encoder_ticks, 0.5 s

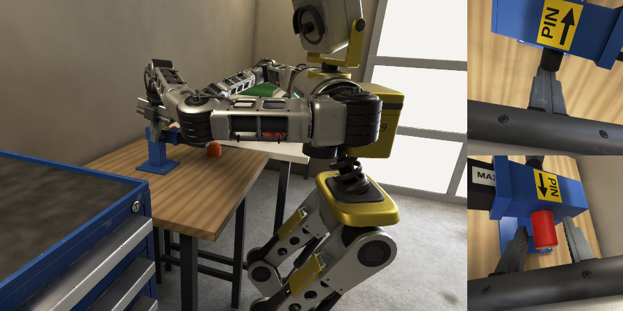R joints 98 76 -112 124 61 -22 157, 478 -202 117, 66 52 -54, 73 -25 64, 44. L joints 84 -5 -73 63 71 -91 136, 512 -103 125, 17 -15 -97, -92 32 -21, 0. Torso joints 337. Base. Camera 282 782 426, -1 -93 -37, -100 0 4
3165,2914,774,3461,2738,1795,3838,44,3007,1991,1220,2770,2859,1011,3593,0,337,0,0,2048

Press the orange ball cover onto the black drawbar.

3227,3026,786,3521,2951,1680,3617,88,3095,1986,1279,2632,2892,960,3468,49,337,0,0,2048
